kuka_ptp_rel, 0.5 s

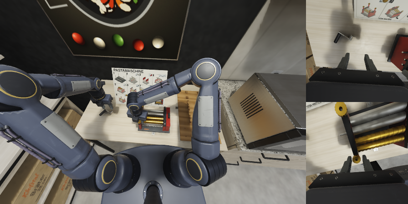R joints -13 55 43 108 -56 62 108, 329 68 978, -1 0 -100, -31 -95 0, 33. L joints -3 24 -13 107 -20 48 -4, 433 283 1003, 0 0 -100, -14 -99 0, 46. Torso joints 592. Base. Head -3 55. Camera 45 -3 1595, 57 -3 -82, -6 -100 0

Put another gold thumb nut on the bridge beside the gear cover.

R: PTP_REL {A1 5.17, A2 -6.10, A3 4.97, A4 3.20, A5 3.35, A6 3.29, A7 -6.82}
R: GRIP(46.1)
L: PTP_REL {A1 -0.02, A2 0.05, A3 -0.01, A4 0.04, A5 -0.03, A6 -0.08, A7 0.05}
